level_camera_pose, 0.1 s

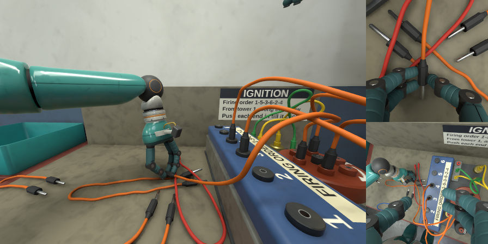R 181 -185 270, -29 91 29, 95 24 21, 45, tips 0 -31 146, 12 31 146, -12 31 147. L -51 219 303, 16 97 -15, -66 -1 -75, 10, tips 0 8 145, 12 -20 146, -12 -19 146. Base. Head -4 13. Camera 1071, 0 23 97, 100 0 0
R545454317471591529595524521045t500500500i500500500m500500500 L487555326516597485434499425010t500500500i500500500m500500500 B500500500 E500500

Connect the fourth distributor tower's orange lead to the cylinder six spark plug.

Ri500500501 L487555326516597485434499425000t500487494i500511497m500511496
